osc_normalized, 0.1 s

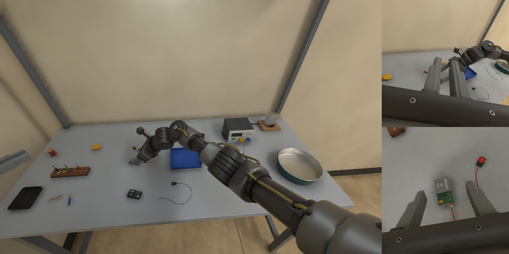R 663 155 46, 26 67 -70, 93 -37 0, 64. L 494 397 295, 71 -70 -7, -69 -71 8, 14. Camera 134 -12 646, 75 -13 -65, -16 -99 0

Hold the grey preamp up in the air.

[0.000, 0.000, 0.000, 0.000, 0.000, 0.000, -0.17, 0.000, 0.000, 0.000, 0.000, 0.000, 0.000, 0.74]
